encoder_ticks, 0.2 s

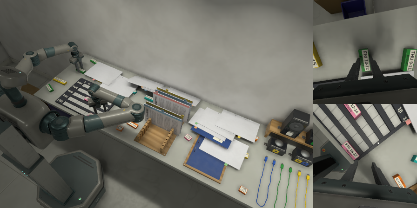R joints 81 44 -87 137 82 -92 49, 418 -172 87, 0 0 -100, 69 -72 0, 54. L joints 82 35 -91 56 -93 81 -69, 762 364 22, 0 1 -100, 100 -2 0, 35. Torso joints 657. Base. Camera -234 -987 1387, 56 30 -77, 49 -87 2
2965,2543,1053,3606,2985,1001,2611,54,2977,2443,1011,2690,991,2973,1263,35,657,0,0,2048

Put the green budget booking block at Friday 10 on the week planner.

2960,2613,1062,3592,2986,1008,2806,54,2998,2451,1014,2709,997,2995,1272,0,657,0,0,2048
